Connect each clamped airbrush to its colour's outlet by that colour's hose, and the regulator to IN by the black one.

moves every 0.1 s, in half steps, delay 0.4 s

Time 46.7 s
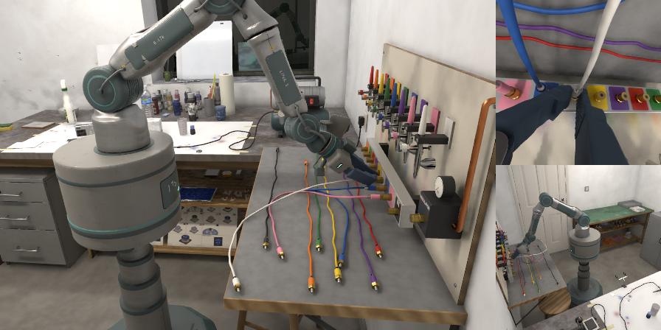C523 R583608477579560507510476597012e486486483

R497496502
hold
hold
hold
R498498501
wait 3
R498498501500500500510
R498498501500500500509
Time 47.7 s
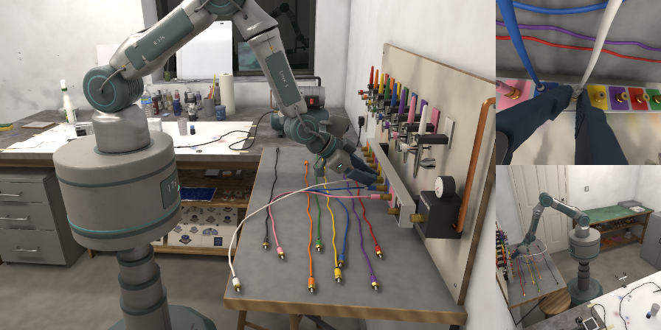C523 R583608477580560507510476597012e486486483

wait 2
R494492502
R478474507501500497500
R459454518499500496500
R447442540499492496500
R446442564499482498500
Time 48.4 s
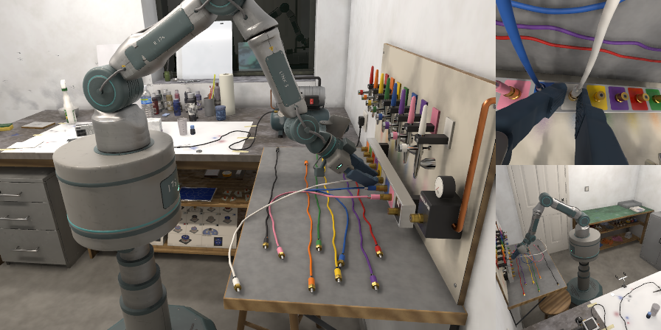C523 R583608478580560507510476597021e486486483

R455456592498466501500
R465470614498452501500
R478490622498444501500
R487500621497442499500
R491508621497440499500
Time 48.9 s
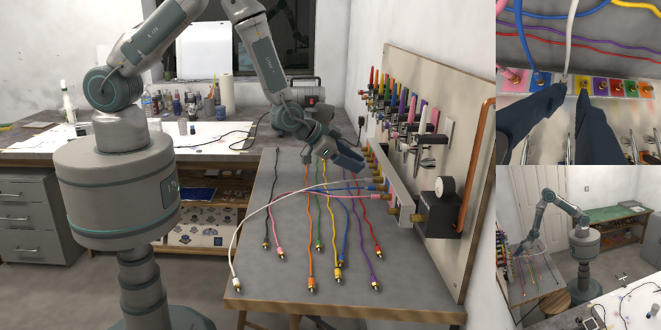C523 R574598485581558511504476597021e479475486

R491506621497440499500
R489508618498440501500
R488508616497442499500
R488514613497442499500
R489522610499440498500
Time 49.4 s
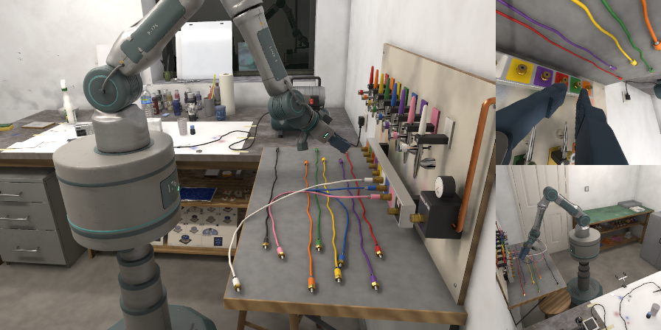C523 R568595515568559545460479589021e478474492

R489536603499440498500
R489548593499444498500
R491556573499454498500
R491560552499464498500
R493558526500478500500
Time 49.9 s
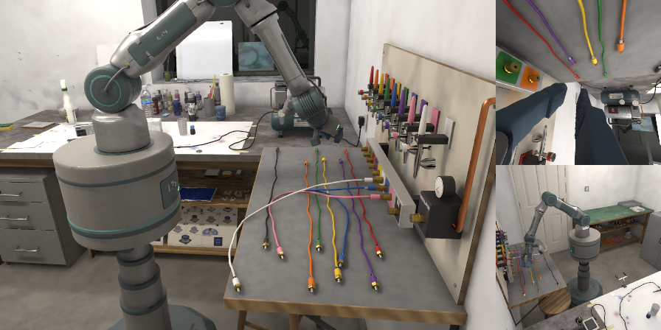C523 R566599545537560571420481557021e486482500

R496548508500490500500
R496526498
R496506498
hold
hold
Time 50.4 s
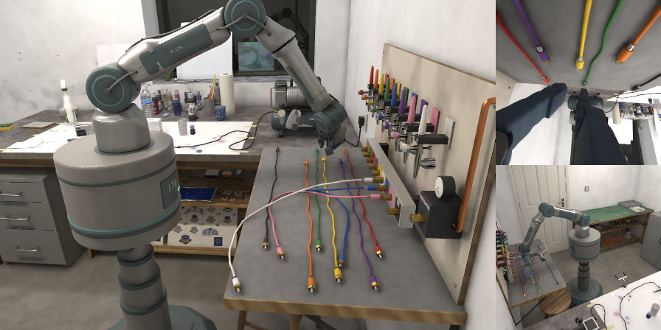C523 R564614562508561579405482524021e496501507

hold
hold
R499496498
R499496496
hold
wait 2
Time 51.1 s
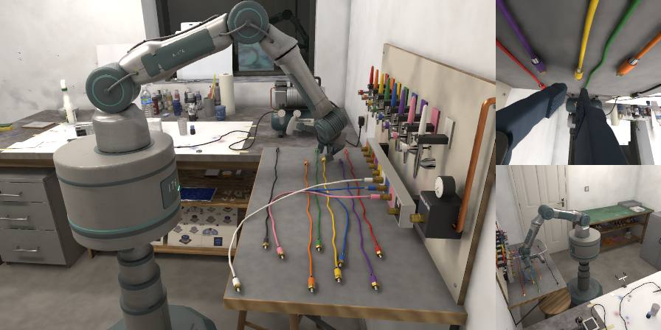C523 R564618562508561579404482523021e498504507

R491510501502498499500
R487522502
R488528500
R496522501
R501518497
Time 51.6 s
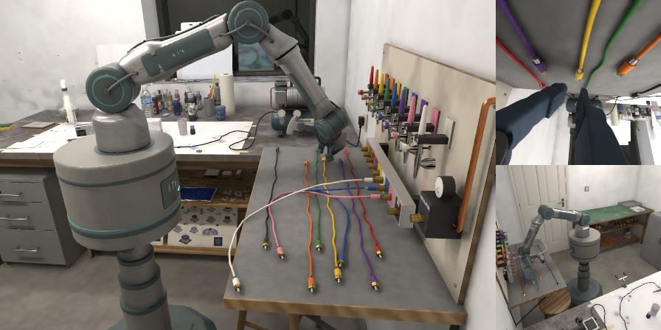C523 R564618562508561579404483523021e498504507

R505512497
R505510497
R501512497498500501488
R499508498501500509500
R499508498503500515500
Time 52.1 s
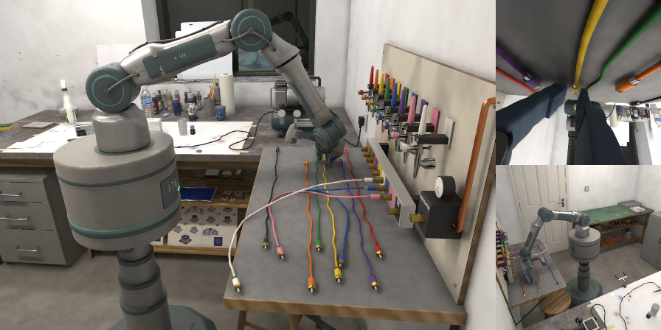C523 R563624562507560579404483522021e500509507

R496510498502500513500
R496510498
hold
R493510500
hold
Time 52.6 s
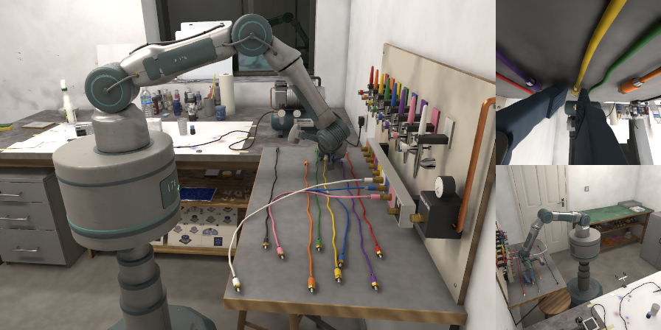C523 R564625562504560580405478521019e501512506

hold
R493508500499500503496
hold
hold
R492480496501504502500
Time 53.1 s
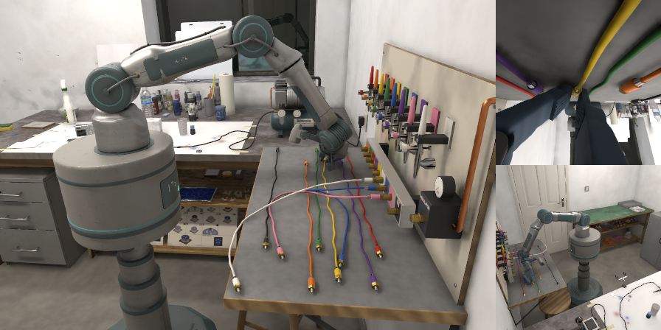C523 R564625561503560580405476521012e501513506

R492448491501510502500
R496408472500524500500
R494388451500538500500
R496384436500546500500
R497392430500550500500
R503416421500552500500
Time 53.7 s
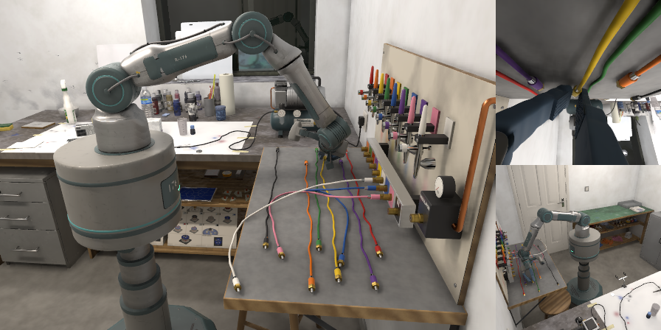C523 R564621561505559580406475525012e499508506

R508442414500554500500
R513474403500554500500
R516496394500554500500
R517512388500556500500
R519520387499556498500
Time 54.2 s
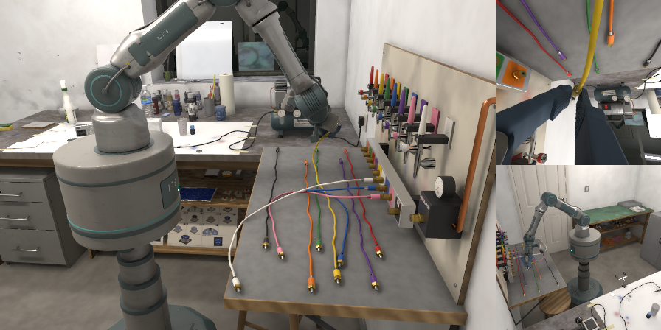C523 R564595545537560571424476560012e483479500

R517524388499556498500
R517530388497556499500
R514542397497554499500
R513556410499552498500
R515558435499540498500
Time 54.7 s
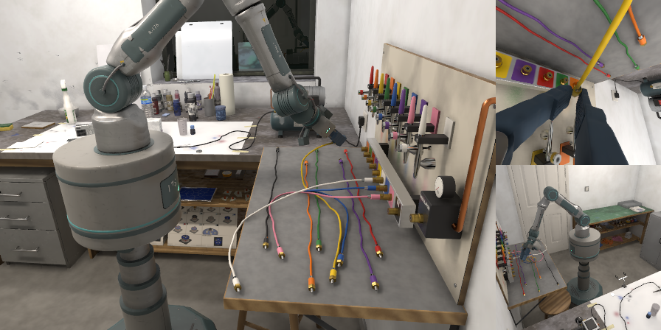C523 R569594517566559545462475589012e477473493

R519548459499528498500
R526526481
R529508493
R521498498500500500500
hold
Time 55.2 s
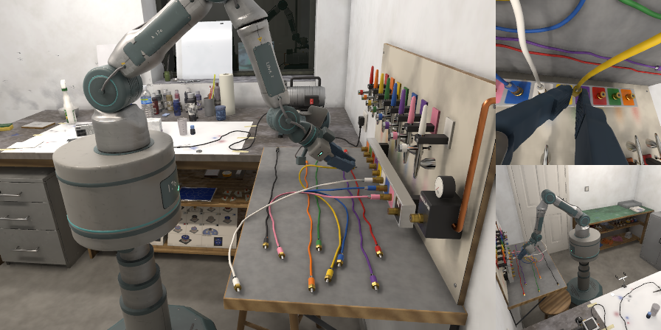C523 R573606492579560512504475597012e483480490

hold
hold
hold
hold
R499498503
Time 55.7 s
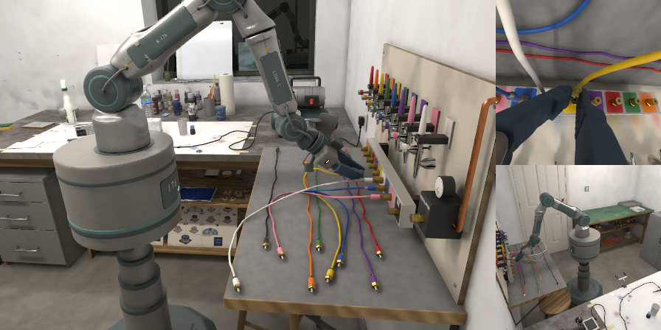C523 R578610490580559507510475596012e486484490

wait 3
R502488503
R506482506
R509484503
R510494501
R512498500
